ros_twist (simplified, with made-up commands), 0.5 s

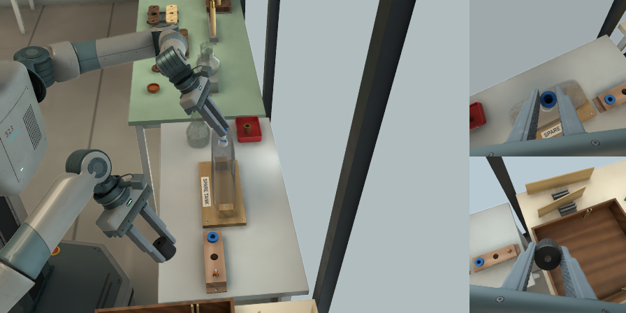R 597 -322 364, 53 -8 -85, -27 -96 -8, 40. L 662 174 302, 57 -6 -82, -10 -100 0, 27. Camera 824 -950 1272, -8 72 -69, 99 12 1

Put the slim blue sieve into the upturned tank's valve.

right_twist: {linear: {x: 0.000, y: 0.000, z: 0.000}, angular: {x: 0.00, y: 0.00, z: 0.00}}
right_gripper: {position: 0.028}
left_twist: {linear: {x: 0.001, y: 0.003, z: -0.003}, angular: {x: 0.00, y: 0.00, z: 0.00}}
left_gripper: {position: 0.023}
